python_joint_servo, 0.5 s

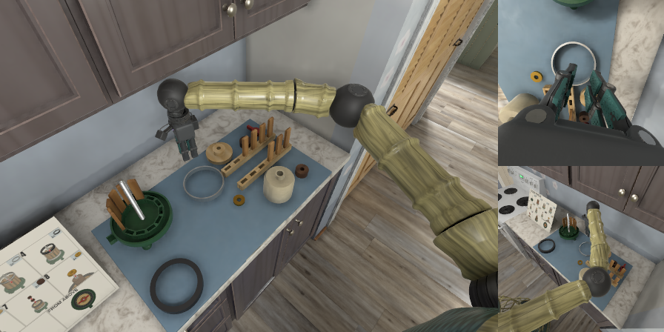R joints 93 29 89 72 92 91 -27, 919 -147 208, 0 -1 -100, 94 -34 0, 26. Torso joints 755. Base. Camera 336 187 923, 42 -46 -78, -74 -68 0
arm.servo_j([1.619, 0.510, 1.551, 1.258, 1.602, 1.592, -0.479])
arm.gripper.move(0.026)
torso.move(0.755)
base.move(0.000, 0.000, 0.000)

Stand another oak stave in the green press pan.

arm.servo_j([1.610, 0.693, 1.538, 1.360, 1.597, 1.583, -0.716])
torso.move(0.753)
